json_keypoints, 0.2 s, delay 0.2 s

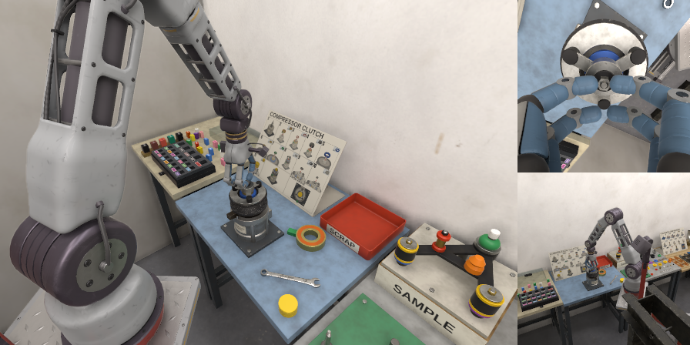R 661 -187 208, 1 0 -100, -96 28 0, 11, tips 19 -13 131, 18 14 131, -18 11 131, -18 -10 131. Base. Camera -16 -313 709, 82 9 -56, 7 -100 -6
{"arm": {"points": [660.2, -187.1, 327.9, 675.6, -191.2, 208.0, 646.0, -182.5, 207.9], "thumb": [18.8, -12.8, 131.0], "index": [18.4, 14.1, 131.4], "middle": [-18.4, 10.6, 131.0], "ring": [-18.4, -10.5, 130.7]}, "base": [0.0, 0.0, 0.000]}

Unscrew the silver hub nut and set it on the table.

{"arm": {"points": [660.2, -187.1, 327.7, 672.4, -190.2, 207.8, 649.3, -183.5, 207.7], "thumb": [18.8, -9.8, 128.7], "index": [18.4, 7.4, 127.5], "middle": [-18.4, 2.8, 127.6], "ring": [-18.4, -3.7, 127.4]}}
